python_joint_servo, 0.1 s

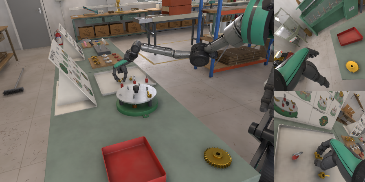R joints 5 48 46 68 27 -65 12, 331 -790 21, 1 -1 -100, 51 -86 1, 23, tips 15 28 124, 24 66 125, 6 66 125, -10 41 62, -22 40 56. L joints 105 29 -79 115 65 -97 82, 461 1 264, 0 0 -100, -100 0 0, 96, tips 15 12 123, 21 -106 124, 4 -106 125, -13 -107 122, -28 -104 102. Torso joints 235. Camera 891 87 468, -54 -71 -46, -77 63 -6
right.servo_j([0.081, 0.835, 0.809, 1.181, 0.469, -1.137, 0.213])
right.gripper.move(0.023)
right.move_thumb(0.015, 0.028, 0.124)
right.move_index(0.024, 0.066, 0.125)
right.move_middle(0.006, 0.066, 0.125)
right.move_ring(-0.010, 0.041, 0.062)
right.move_little(-0.022, 0.040, 0.056)
left.servo_j([1.829, 0.500, -1.370, 2.006, 1.130, -1.700, 1.431])
left.gripper.move(0.096)
left.move_thumb(0.015, 0.012, 0.123)
left.move_index(0.021, -0.106, 0.124)
left.move_middle(0.004, -0.106, 0.125)
left.move_ring(-0.013, -0.107, 0.122)
left.move_little(-0.028, -0.104, 0.102)
torso.move(0.235)

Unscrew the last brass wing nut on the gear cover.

right.move_ring(-0.010, 0.041, 0.065)
right.move_little(-0.021, 0.039, 0.059)
